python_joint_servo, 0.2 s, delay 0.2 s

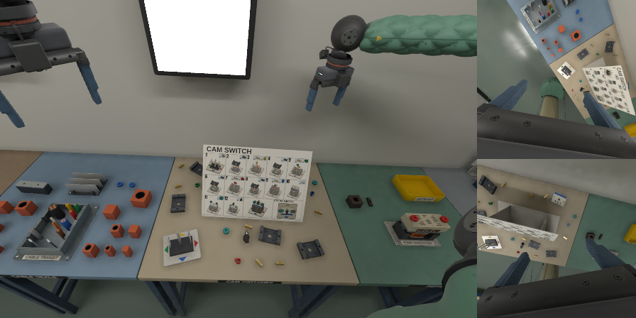R joints 18 107 -15 123 -73 84 -133, 529 -564 1330, -1 3 -100, -33 -94 -3, 110. L joints 111 36 -90 102 -71 98 -113, 735 90 1468, 0 0 -100, 0 -100 0, 110. Torso joints 885. Base. Camera 274 112 1681, 49 -54 -69, -70 -71 5
right.servo_j([0.307, 1.859, -0.261, 2.143, -1.281, 1.458, -2.328])
right.gripper.move(0.110)
left.servo_j([1.937, 0.636, -1.578, 1.780, -1.241, 1.710, -1.973])
left.gripper.move(0.110)
torso.move(0.885)
base.move(0.000, 0.000, 0.000)

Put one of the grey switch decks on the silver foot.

right.servo_j([0.426, 1.810, -0.424, 2.180, -1.338, 1.443, -2.207])
